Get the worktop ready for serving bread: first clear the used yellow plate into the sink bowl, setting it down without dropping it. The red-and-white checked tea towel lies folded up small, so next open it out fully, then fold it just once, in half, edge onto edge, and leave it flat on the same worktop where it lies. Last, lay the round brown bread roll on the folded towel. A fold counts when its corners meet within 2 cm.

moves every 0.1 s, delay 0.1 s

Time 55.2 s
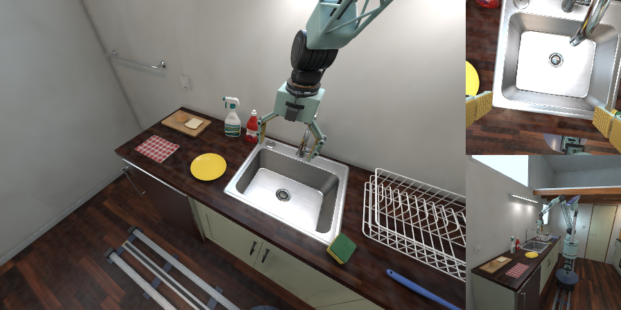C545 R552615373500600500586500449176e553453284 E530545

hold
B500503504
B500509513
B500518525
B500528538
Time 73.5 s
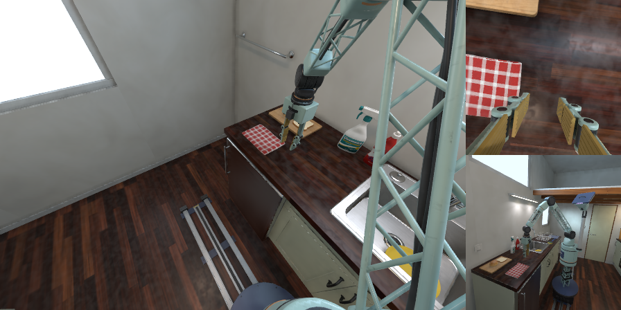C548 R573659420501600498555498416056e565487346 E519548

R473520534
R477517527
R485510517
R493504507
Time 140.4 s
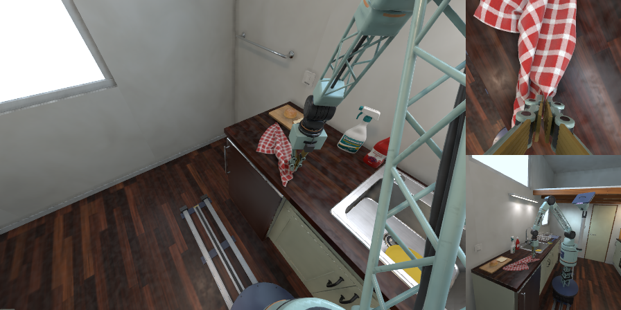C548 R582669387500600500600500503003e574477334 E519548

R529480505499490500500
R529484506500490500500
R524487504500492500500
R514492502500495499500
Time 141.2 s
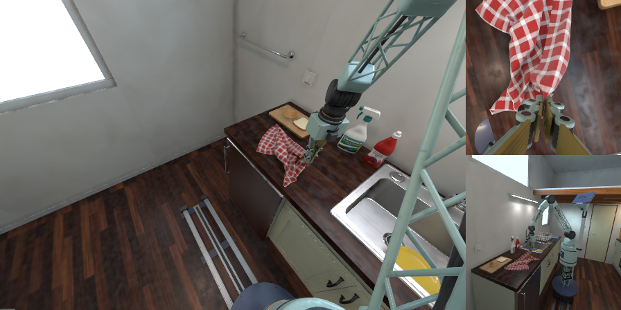C548 R595659390500600500598500520003e581474329 E519548

hold
hold
R499500500
hold
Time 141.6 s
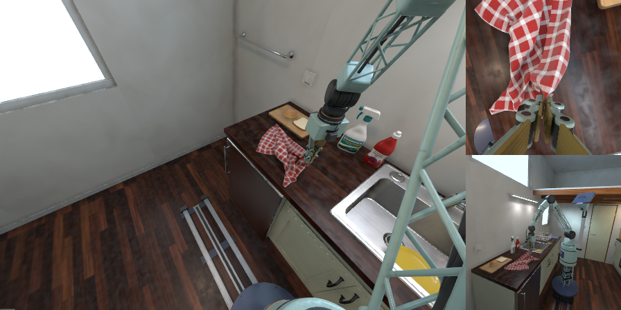C548 R595659390500600500598500520003e581474329 E519548

hold
hold
R512500500500496502500
R524500500499493503500
R533501501498491504500
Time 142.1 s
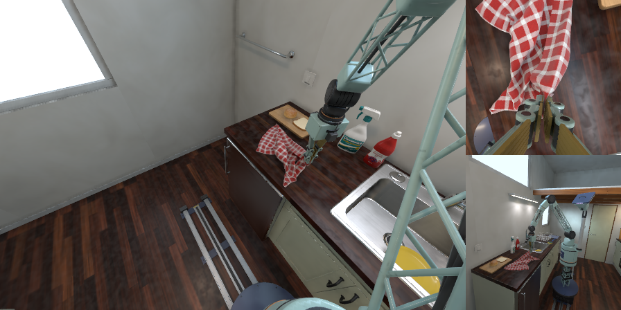C548 R598659390499600500597501523003e585475329 E519548

R533502502499490504500
R534506501499490504500
R532510501498490504500
R529515503498491504500
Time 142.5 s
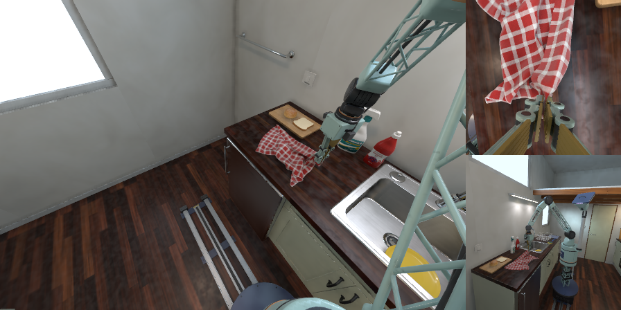C548 R612661390492600497593508537003e597480332 E519548

R527517503498491504500
R525518502498492504500
R523519503499492503500
R517521503500494501500
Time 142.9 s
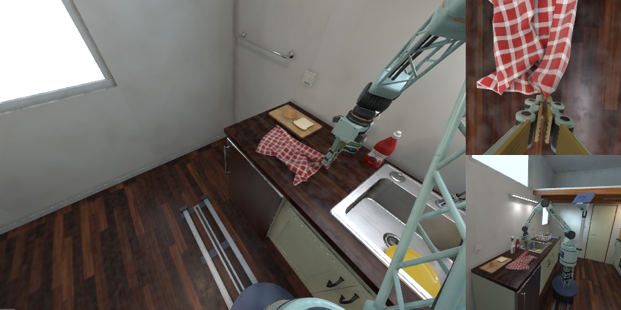C548 R622667391486599492587516547003e605487336 E519548

R511520502500496500500
R507519501500497499500
R505518501500498499500
R502510501501499499500
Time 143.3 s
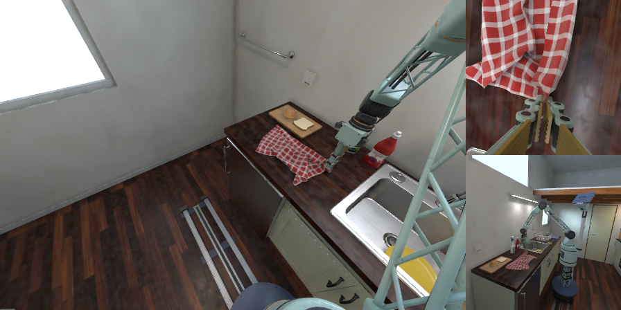C548 R628676392485598490583518553003e611495341 E519548

hold
hold
hold
hold
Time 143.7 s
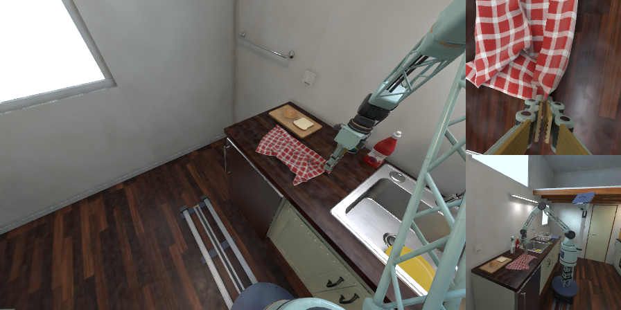C548 R629678392485598490582517554003e612496342 E519548

R504501502504500494519
R508502505507500489500
R510501507507500489500
R514501510505500492500
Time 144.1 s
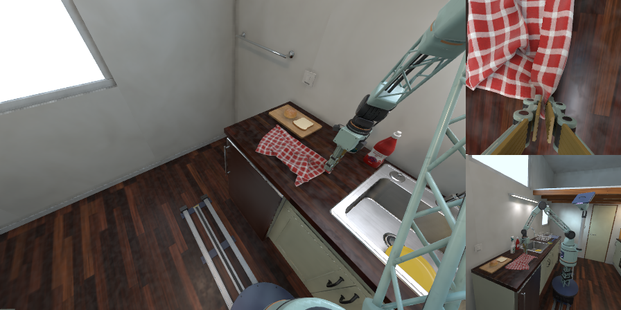C548 R631679394495600497584506555021e609493341 E519548

R517500511
R519500511501500498500
R521501511
R520500511
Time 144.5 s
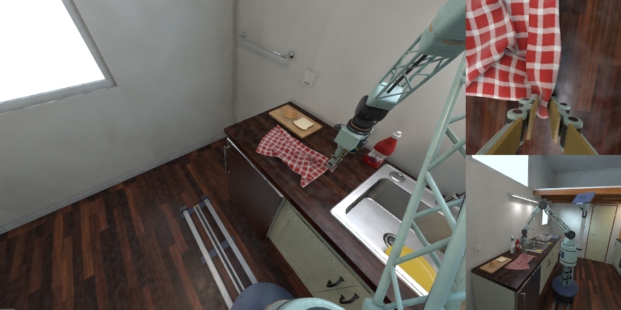C548 R637679398500600500584500555022e610495341 E519548

R519496512
R517492511500500500503
R512479508
R503468506501500499507
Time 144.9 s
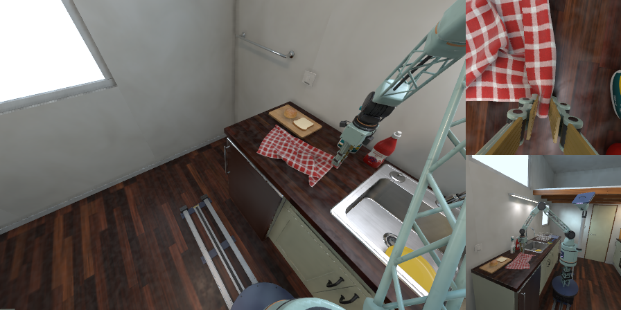C548 R645677402499600499584501555022e614497341 E519548

R485466506
R469472510500499499503
R457481511499498500500
R450486510499497500504
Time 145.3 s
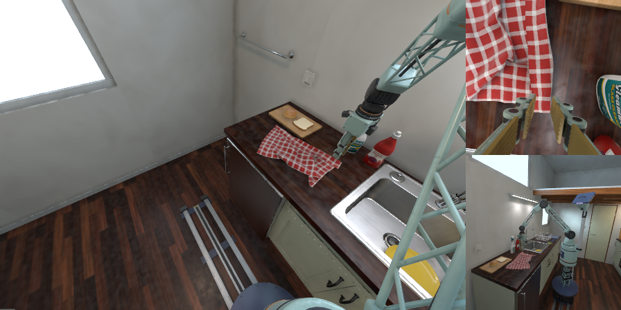C548 R638663406500600500583500556032e604488337 E519548

R447489511
R447489512500498501504
R447489511500498501500
R448490510500497501503
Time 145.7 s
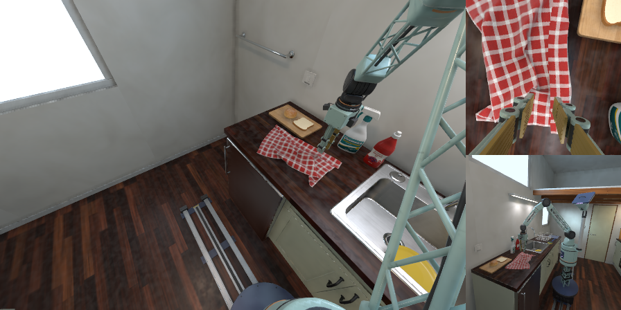C548 R619659410501600500581499558040e593484338 E519548

R447491511
R447493512500498502500
R447497513500498502500
R447501513500497502503
